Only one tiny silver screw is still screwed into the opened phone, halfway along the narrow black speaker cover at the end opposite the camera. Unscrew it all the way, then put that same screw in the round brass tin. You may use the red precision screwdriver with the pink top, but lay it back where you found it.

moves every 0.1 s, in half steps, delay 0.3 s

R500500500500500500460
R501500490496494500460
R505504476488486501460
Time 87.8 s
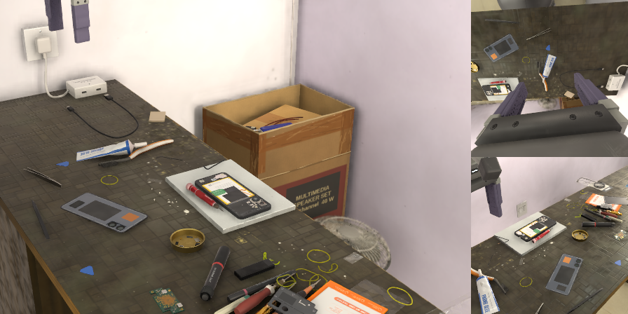C527 R419599581500600500434500576094e380494522

R511510449478472503500
R518516423468458504460
R524522398460448504472
R527528382456444504500
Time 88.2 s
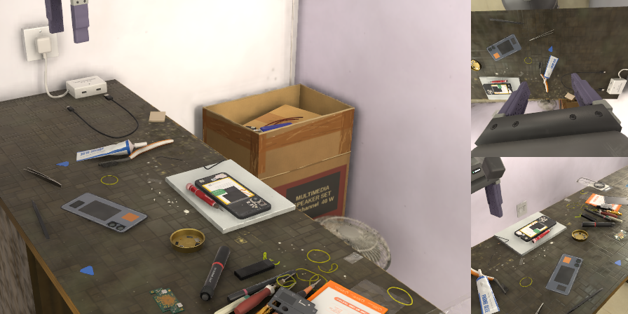C527 R419599579500600496431503572073e380494522

R531534374454444505500
R537540372454444505500
R541546375454444505500
R545552379456442504500
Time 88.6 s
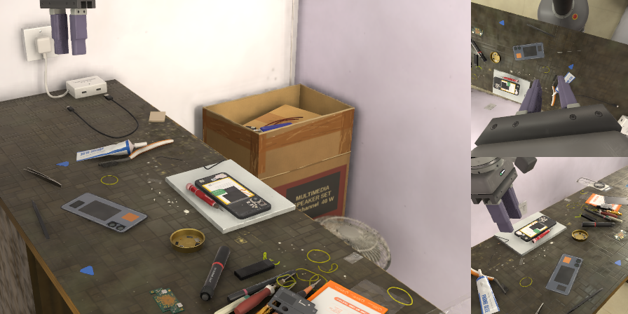C527 R423604561502596473412515546034e382495523

R550560389456442504500
R556570399456442504500
R563582418454442505500
R571594440454442505500
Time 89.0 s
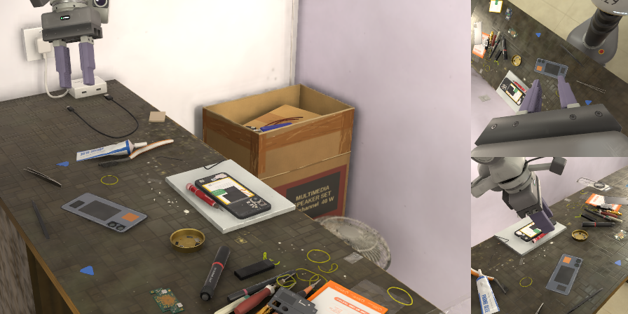C527 R431612540513586451402519509034e385498525

R570594468456442502500
R564586494458442502500
R549568511462448502500
R535550518470458502500
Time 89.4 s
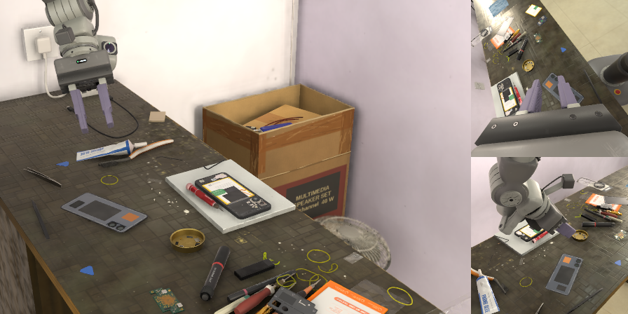C527 R442627526530571437405513470034e391509534

R523532515480472501500
hold
hold
hold
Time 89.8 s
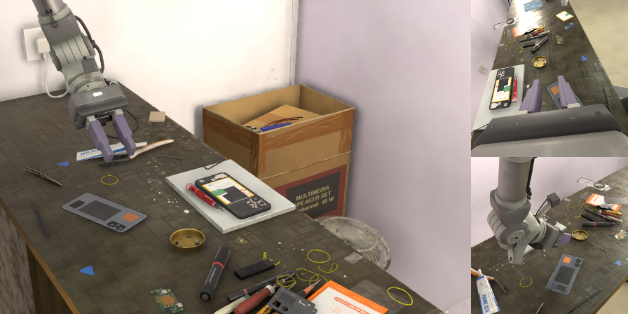C527 R451638527548558434418501443034e394526547

hold
hold
hold
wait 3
R514502501
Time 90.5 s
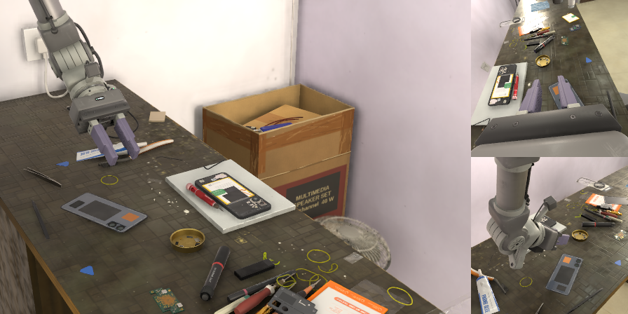C527 R452639528550556434421500439034e393529549

R530506502
R554514501
R572518502
R584522501
R588524503
R588528503
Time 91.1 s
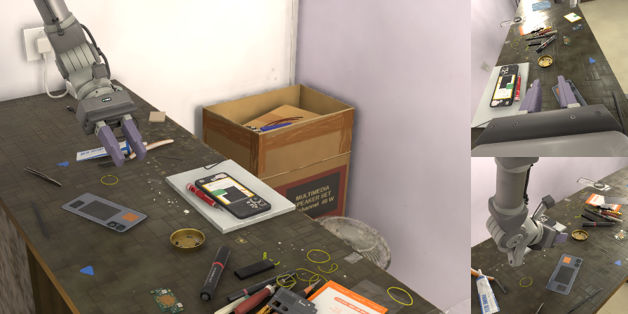C527 R456640528550556434420500439034e396531549

R586528503
R584530503
R580530503
R564528504
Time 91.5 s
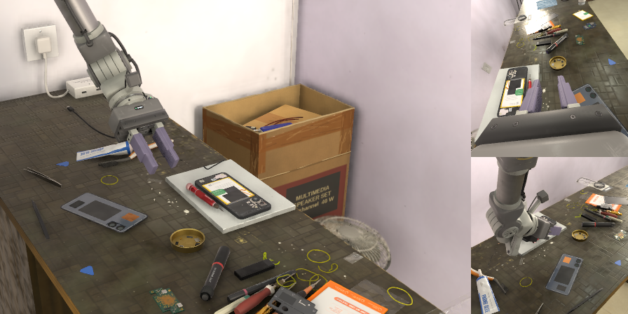C527 R471645529550556434420500440034e404539547

R546522501
R524512501
hold
hold
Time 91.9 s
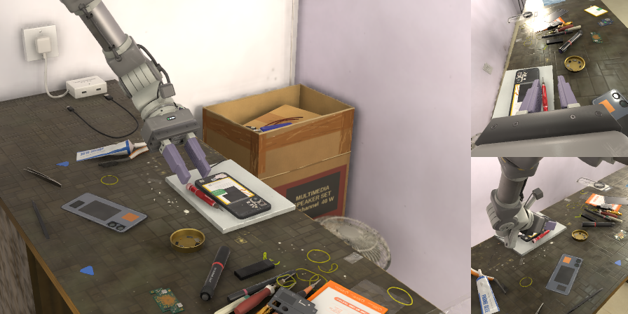C527 R485650529550556434420500440034e412549544

hold
hold
hold
hold
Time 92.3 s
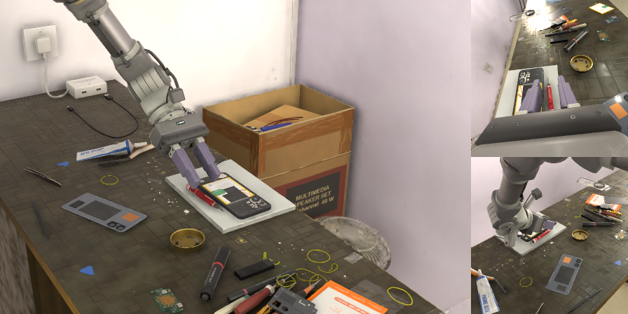C527 R488652529550556434420500439034e413552543

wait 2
R500504502500502500485
R502510504
R504516504500500500500
R504520504
R504522504
R502522504
R502518504
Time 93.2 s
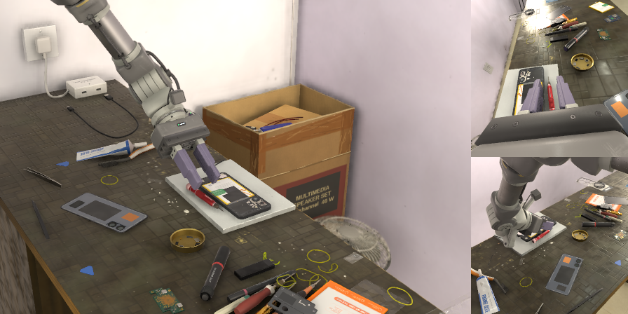C527 R489653530550556434420500440019e413554543

R500514502
R498512500
R498510498
R496506496
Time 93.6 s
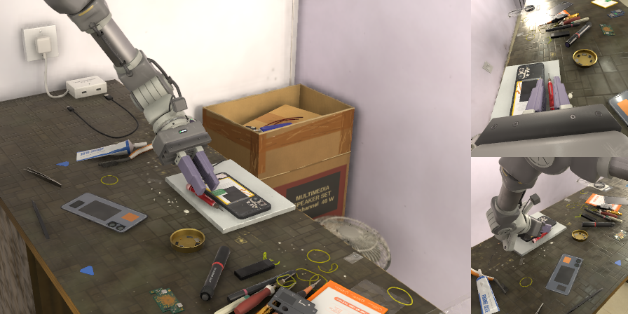C527 R489657531550556434420500440019e414558543

R496502496
R494500494
R494500496
R496502496
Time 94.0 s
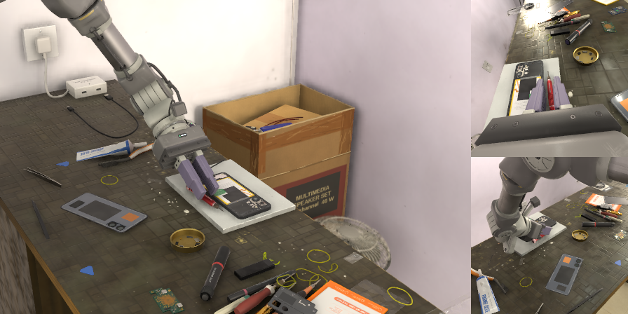C527 R489659531550556434420500440019e414559544

R496504498
hold
R498506498
hold
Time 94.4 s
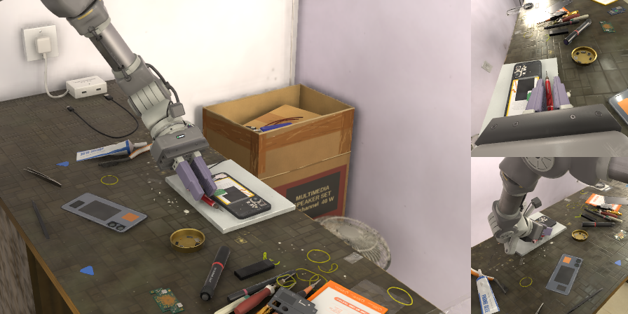C527 R488659530550556434420500439019e414559544

R500506498
R500508500
R500508500
R498508500
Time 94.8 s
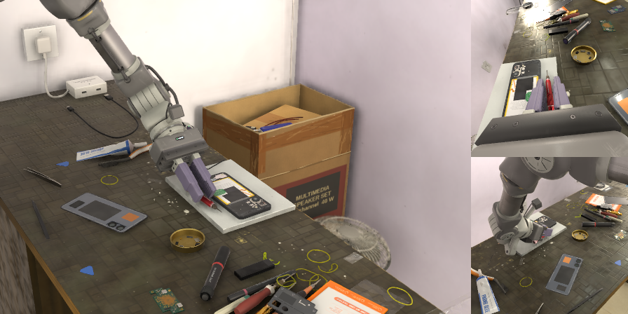C527 R488660530550556434420500440019e414559544

R498506500
hold
R500502500
hold
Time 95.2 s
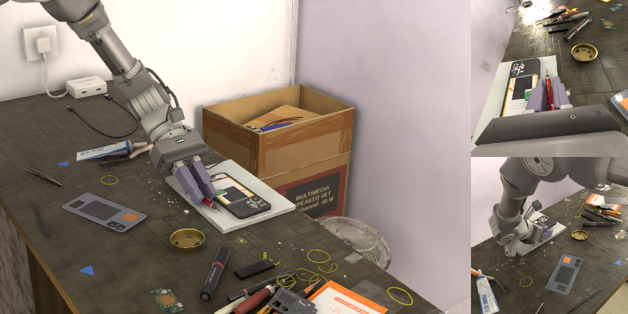C527 R488661530550556434420500440019e414561544

R500502500500500500481
hold
hold
hold
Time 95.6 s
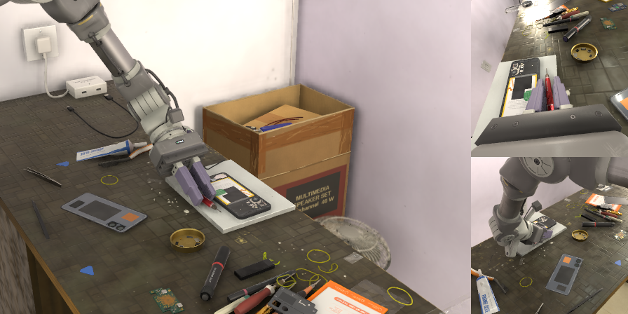C527 R488662530550556434420500440019e414561544

hold
hold
hold
hold
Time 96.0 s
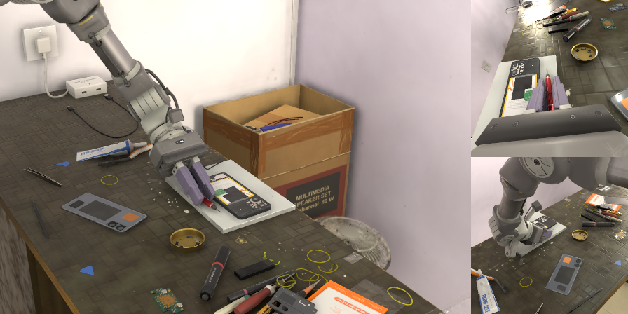C527 R488662530550556434420500440011e414561544

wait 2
R500494500
R500486500
R500484500
R500484500504504498500
R500486500513514485500
R500484500526528468500
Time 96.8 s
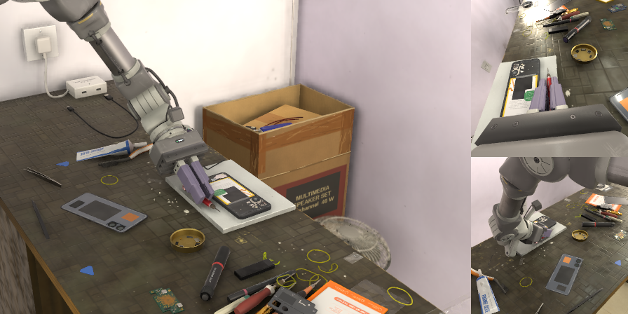C527 R488661530550556434420500440010e414561544

R498480500543546447500
R498476500554560433500
R498474500562570422500
R498474502564572420500
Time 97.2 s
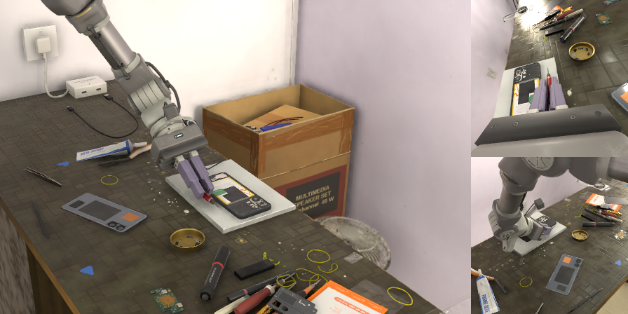C527 R488658530550557434415515449010e413558544

R498472502564574420500
R498472502564574420500
R498472502564576420500
R496474504562576422500
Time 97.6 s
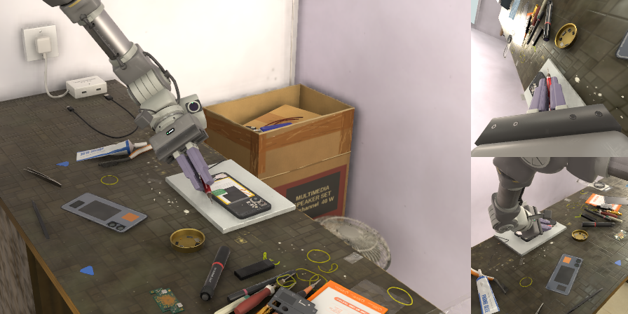C527 R487654530549559436423564500010e409554547

R496474506562578422500e473488516
R494478506562578422500
R494490506562578422500
R494506506562578422500
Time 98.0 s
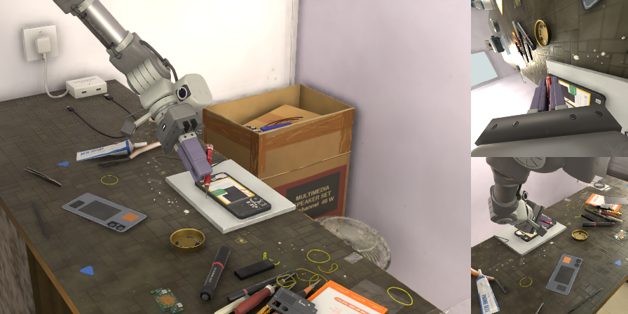C527 R487649531548561437472579555010e404552551

R496518506562580424500
R496522504560578426500
R498520502553568437500
R498516500541554450500
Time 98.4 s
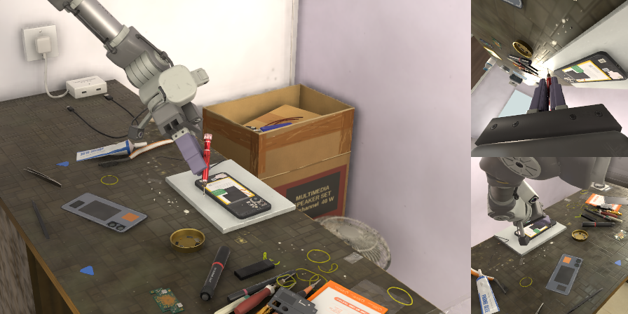C527 R486648532547563438537549578010e399552554

R500510500524534471500
R500508500511516485500
R500504500504504496500
R500502500
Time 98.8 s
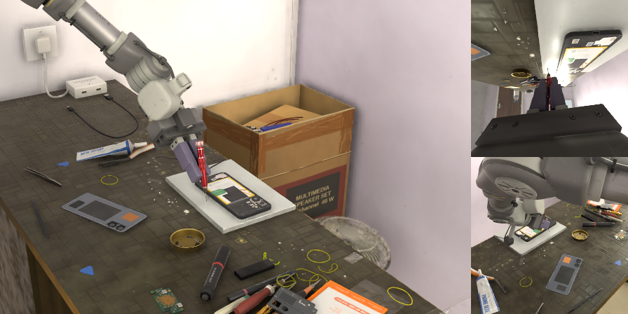C527 R486652532546565439577505564010e396558557

hold
R500500500500500500500
hold
hold
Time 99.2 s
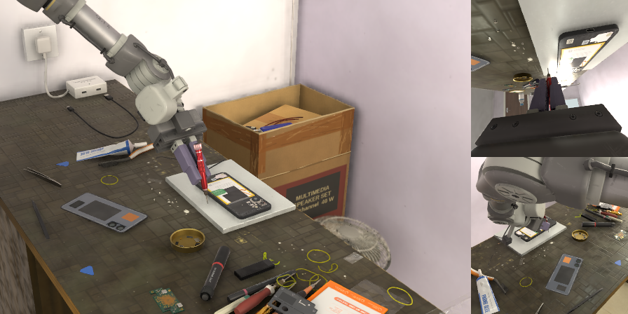C527 R486653532546565439579500561010e395560558

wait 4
R498500500500500500509
R498502500500500500509
R498504500500500500509
R500504500500500500509
R500504500500500500509
R500502498500500500509
R500502498500500500509
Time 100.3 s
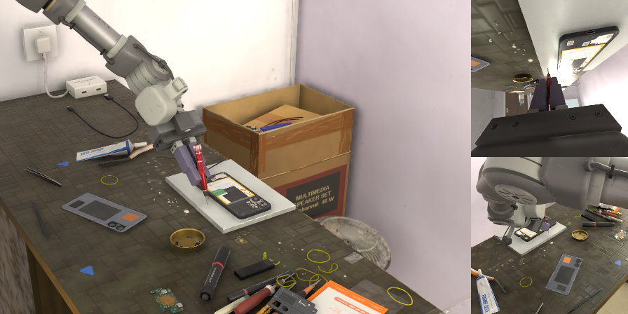C527 R486653532546565439580500561011e395560558

R500500498500500500509
R500502500500500500509
R500502500500500500509
R500500500500500500509
R500500500500500500509
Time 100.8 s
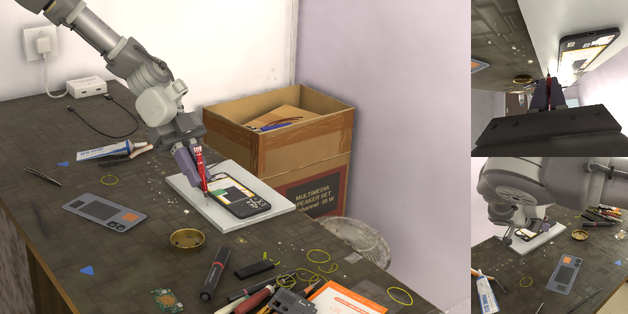C527 R486654532546565439580500561011e395561558

R500500500502500500509
R498500500500500500509
R498500500500500500509
R500500500500500500509
R500498500500500500509
R500498500500500500509
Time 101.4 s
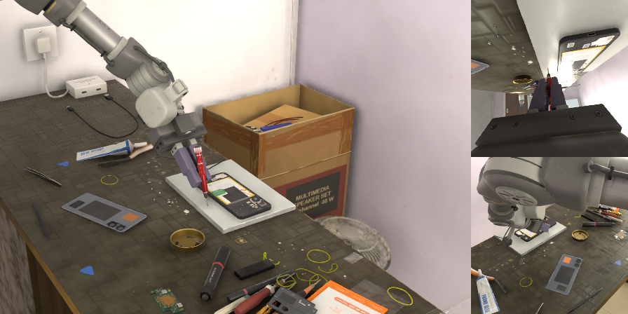C527 R486654532546565439580500561011e395561558

R500498500500500500509
R500500498500500500509
R500500498500500500509
R500500500500500500509
R498498500500500500509
R500498500502500500509
R500498500504500502509
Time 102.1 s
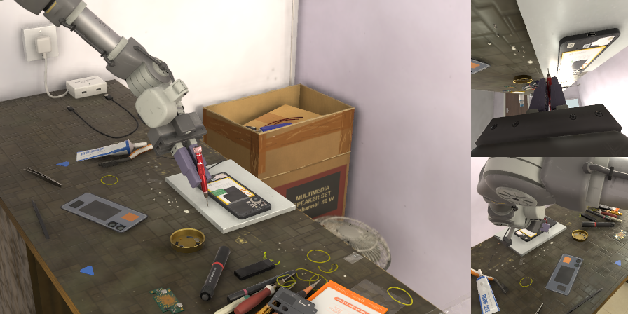C527 R486654532546565439580500561011e395561558

R498500500508500506509
R498500502515500511509
R496500502519500515509
R498498502523500517509
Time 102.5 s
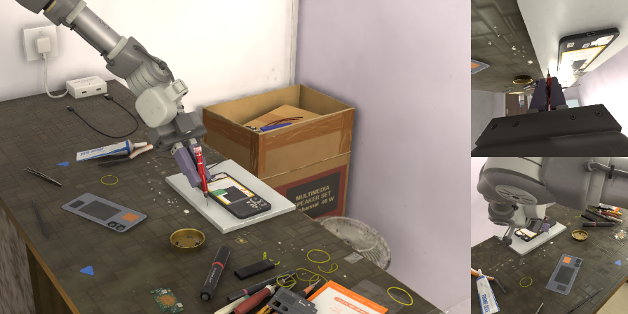C527 R486654532546566440580500561011e396560558

R496498502523502519509
R496498504525500519509
R498498502525500519509
R498498502525500519509
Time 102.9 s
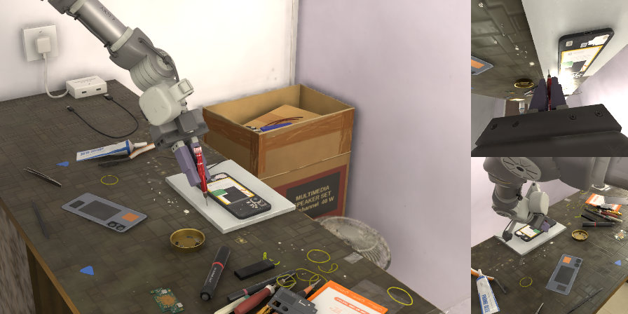C527 R485654533540576448579500561011e400553554

R498498502523500517509
R498498502519500515509
R498498502513500509509
R498498502506500506509
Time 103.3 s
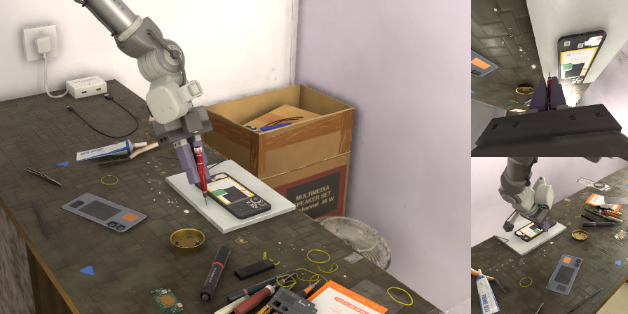C527 R485654533531586460580500561012e407544546

R500500500502500502509
R500500500500500500509
R500500500500500500509
R500500500500500500509
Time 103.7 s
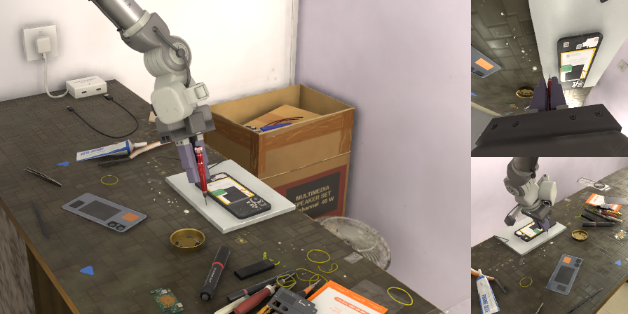C527 R485654534525591466580500561011e412540540

R500500500500500500509
R500500500500500500509
R500500500500500500509
R500500500500500500509
R500500500502500500509
R500500500502500500509
R500500500500500500509
R500500500500500500490
hold
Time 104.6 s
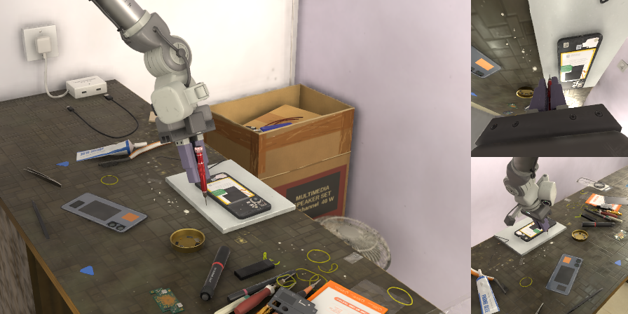C527 R485654534525591466580500561011e412540540

hold
hold
hold
hold
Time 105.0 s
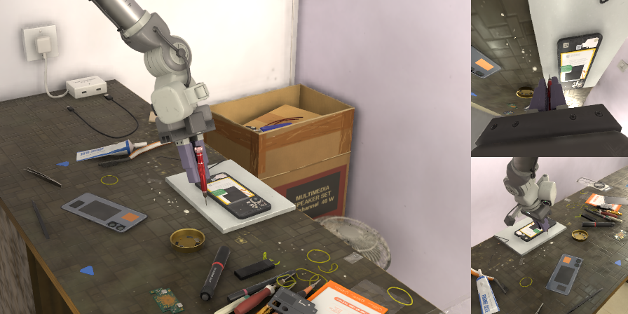C527 R485654534525591466580500561011e412540540

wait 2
R500490502502504500500
R502478506506510500500
R509464520514528499500
R516458533522546499500
R523464549526558499500
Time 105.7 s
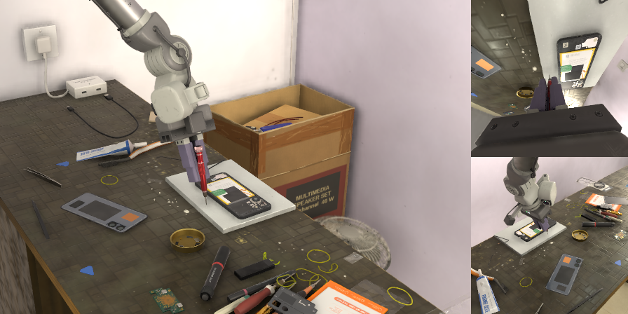C527 R485653534525591467580500560010e412540540

R523474557528564500500
R523486561526566501500
R526494563524568503500
R525504561522568505500
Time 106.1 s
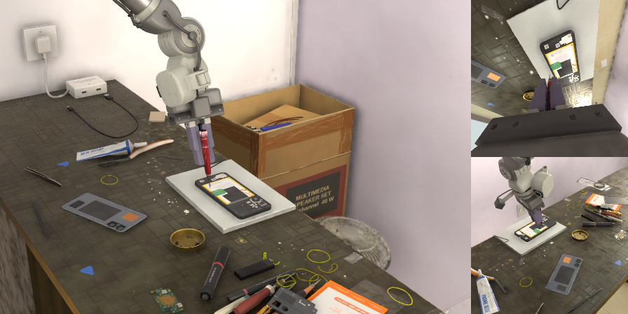C527 R488646540518594472593493535010e413538537

R523512555520564507500
R518520539514548505500
R511520523508528504500
R505516512504512502500
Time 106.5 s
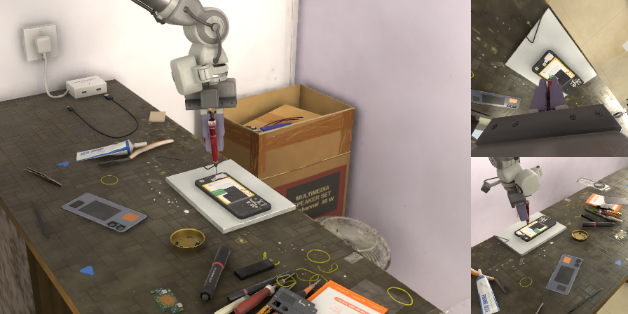C527 R492646551506598481599493493010e418546535

hold
hold
hold
hold
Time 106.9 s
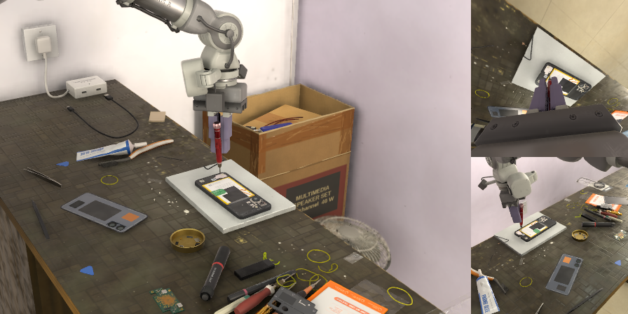C527 R494649555501599486597496476010e422556533

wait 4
R500502500
R500504500
R500506500
R500506500
hold
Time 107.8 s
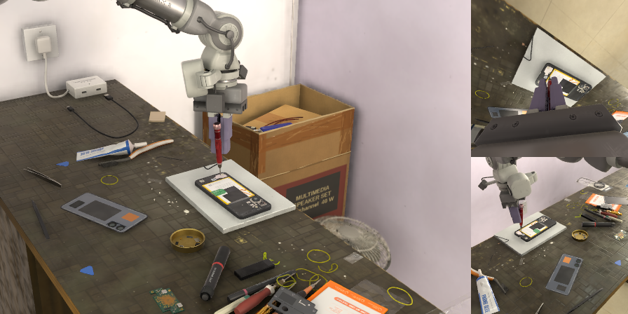C527 R494649555501599486597496476010e423556533

R500502500500500498500
R500502500
hold
hold
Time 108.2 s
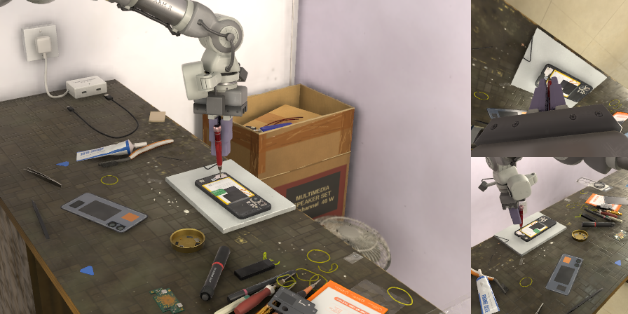C527 R494650556501599486597496476010e423557533

hold
R500500498
R498502498500496500500
R498502500498480500500
R496502500496460502500
R496502500494434504500
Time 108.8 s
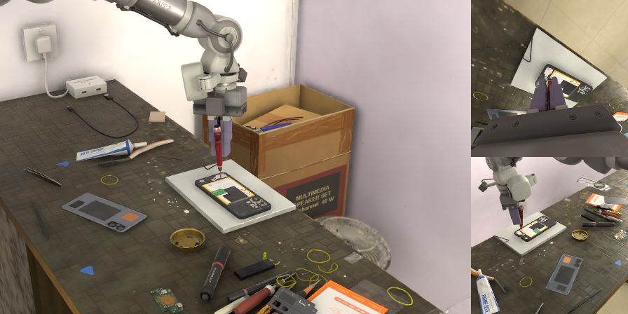C527 R494651556501599486597495476010e423557534

R494502500494416504500
R494502498494406506500
R494502498494404506500e503468488
R496500498494404508500
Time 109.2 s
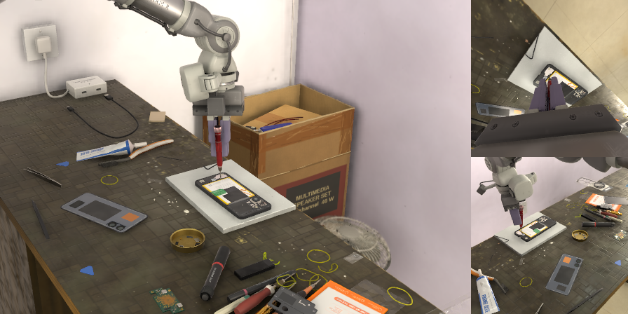C527 R494651556504599484600496496010e422555534

R496500496496402508500
R498500496499402510500
R498500494501402510500
R498500494500402508500
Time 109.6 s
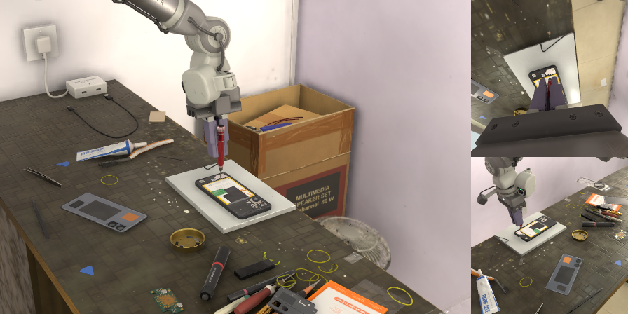C527 R493651556509598485586500551010e422550533

R498500492502402508500
R500500492502402508500
R502500492504402508500
R502502492504402506500
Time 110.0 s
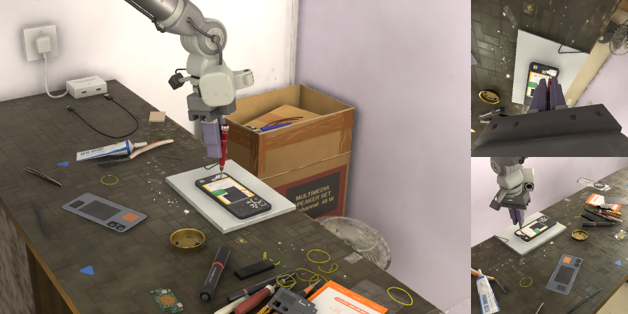C527 R492651555511599491542504591010e424545527

R502502492506402506500
R504502492506400504500
R504502492508400504500
R506502492508400502500
